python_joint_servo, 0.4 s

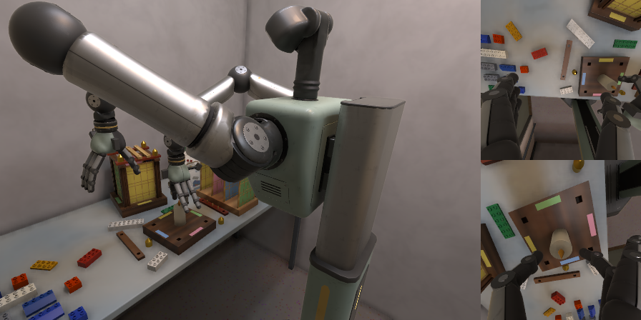R joints 113 -10 -118 90 -57 24 22, 452 112 137, -3 0 -100, -98 18 3, 58, tips 0 -38 145, 23 101 131, 0 37 146, -23 101 131. L joints 140 46 -136 109 -73 29 -126, 502 313 278, 1 0 -100, 0 -100 0, 126, tips 0 76 145, 23 -74 147, 0 -74 147, -23 -74 147. Torso joints 696. Base. Camera -227 610 604, 58 -74 -34, -77 -63 4
right.servo_j([1.974, -0.181, -2.056, 1.569, -1.003, 0.421, 0.380])
right.gripper.move(0.058)
right.move_thumb(0.000, -0.038, 0.145)
right.move_index(0.023, 0.101, 0.131)
right.move_middle(0.000, 0.037, 0.146)
right.move_ring(-0.023, 0.101, 0.131)
left.servo_j([2.447, 0.794, -2.367, 1.900, -1.277, 0.498, -2.198])
left.gripper.move(0.126)
left.move_thumb(0.000, 0.076, 0.145)
left.move_index(0.023, -0.074, 0.147)
left.move_middle(0.000, -0.074, 0.147)
left.move_ring(-0.023, -0.074, 0.147)
torso.move(0.696)
base.move(0.000, 0.000, 0.000)

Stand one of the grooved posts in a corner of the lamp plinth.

right.servo_j([1.988, -0.177, -2.045, 1.570, -1.012, 0.435, 0.378])
right.gripper.move(0.059)
right.move_thumb(0.000, -0.039, 0.145)
right.move_index(0.023, 0.102, 0.130)
right.move_ring(-0.023, 0.102, 0.130)
